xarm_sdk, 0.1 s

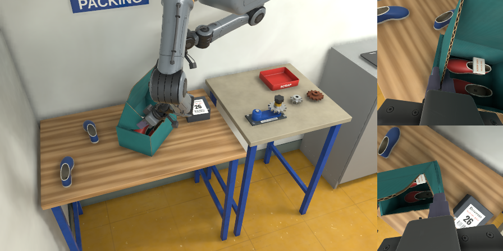R 306 61 275, 39 16 -91, 28 -96 -4, 0. L 234 304 167, 66 22 -72, 33 -94 2, 6. Base. Camera -623 979 1083, 50 -57 -65, -75 -66 0
right.set_servo_cartesian([305.7, 61.2, 274.6, -177.2, -24.7, 15.4])
right.set_gripper_position(0)
left.set_servo_cartesian([233.7, 303.7, 167.5, 178.7, -43.8, 20.0])
left.set_gripper_position(55)
base.move(0.0, 0.0, 0.0)

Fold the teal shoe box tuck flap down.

right.set_servo_cartesian([340.4, 57.2, 317.8, -175.4, -25.7, 15.9])
right.set_gripper_position(4)
left.set_servo_cartesian([233.8, 303.6, 167.4, 178.8, -44.0, 20.0])
left.set_gripper_position(1)
base.move(0.0, 0.1, 0.0)
